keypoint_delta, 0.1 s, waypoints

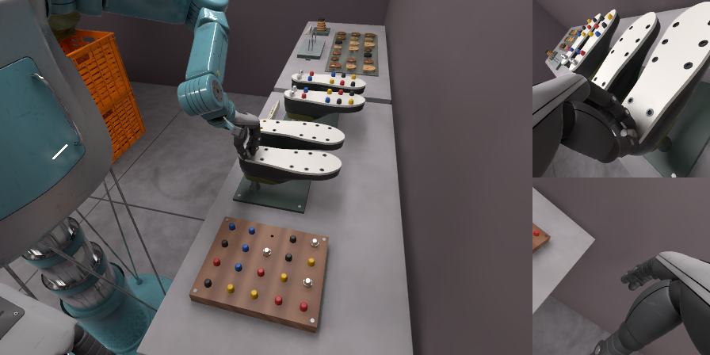R -200 346 96, 0 100 0, 94 0 -34, 96, tips 15 -12 123, 21 106 124, 4 106 125. L -55 466 596, 0 100 0, -56 0 -83, 9, tips 16 -34 125, 24 -57 125, 6 -58 125. Base. Camera 586, -1 68 73, 100 1 0

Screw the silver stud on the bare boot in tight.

R500500501 L500500500496499519502499481t501480493i498509497m500510496 B500500500
